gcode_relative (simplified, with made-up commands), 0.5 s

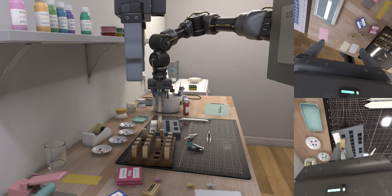R 498 -448 829, 0 1 -100, -100 5 0, 14. L 559 298 1071, 0 0 -100, 0 -100 0, 110. Base. Camera 537 675 1106, 2 -98 -22, -100 -2 -2

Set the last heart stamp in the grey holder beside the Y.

T1 G91 G1 X-0.6 Y2.3 Z-49.2 A0.0 B0.0 C0.0 S10.0
